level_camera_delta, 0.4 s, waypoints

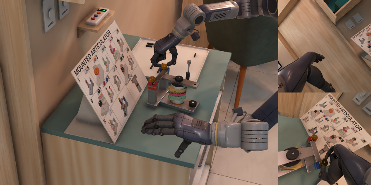R 125 936 1580, 0 100 0, -97 0 -26, 12, tips 18 28 107, 17 65 108, 7 45 63, -10 42 56, -22 42 51. L 87 776 938, -65 74 17, 72 67 -19, 96, tips 15 12 123, 21 -106 124, 4 -106 125, -13 -107 122, -28 -104 102. Base. Camera 1054, 2 56 83, 100 -3 0

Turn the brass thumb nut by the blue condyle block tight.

R500500500500557501488t502520490i505480488m500500500r500500500l500500500 L500500500 B500500500
